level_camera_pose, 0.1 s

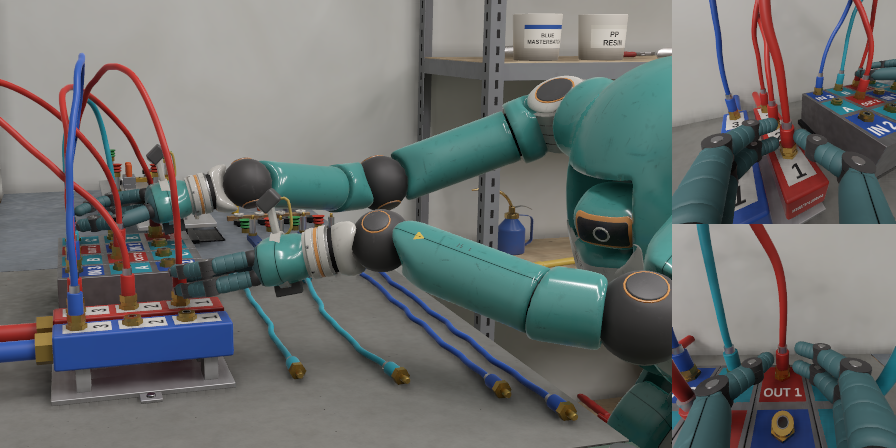R -351 263 1289, -95 19 -25, -27 -5 96, 21, tips 0 -20 145, 12 20 146, -12 17 147. L -175 285 1064, -97 21 9, 11 9 99, 15, tips 0 19 143, 12 -15 146, -12 -12 145. Base. Camera 395, 0 20 98, 100 0 0
R412566572405519475473495596021t500500500i500500500m500500500 L456571516403521509511509599015t500500500i500500500m500500500 B500500500

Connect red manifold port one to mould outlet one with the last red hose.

R423566575406525475473495596024t500498500m500503500 L458571516403523509511509599015t500499500
